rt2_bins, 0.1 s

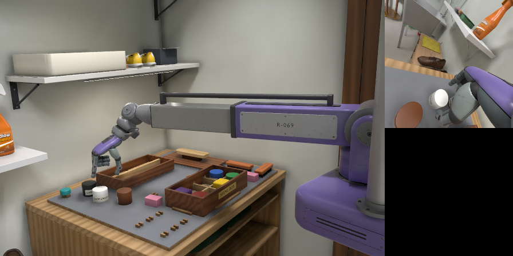R 789 359 117, 3 2 -100, 33 94 3, 40, tips 15 7 122, 15 87 122, 6 36 87, -9 32 78, -18 32 70. Base. Camera -305 890 535, 74 -63 -22, -66 -75 -3

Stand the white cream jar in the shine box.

0 132 131 127 128 130 127 148 128 128 128 128 128 128 128 128 128 128 128 128 128 128 128 128 128 128
